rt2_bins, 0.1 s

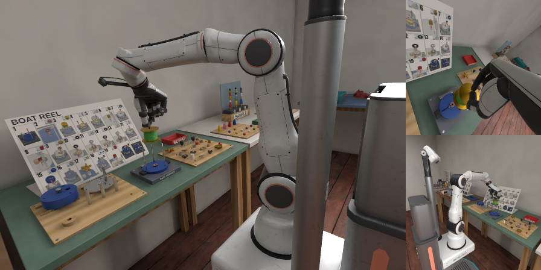R 604 39 202, 4 -4 -100, 55 -83 6, 0, tips 25 53 154, 27 76 156, 9 64 89, -15 61 80, -31 59 72. Base. Camera -160 533 426, 66 -69 -30, -74 -67 -8

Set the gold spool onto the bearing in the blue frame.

0 129 128 124 128 128 128 255 128 128 128 128 128 128 128 128 128 128 128 128 128 128 128 128 128 128
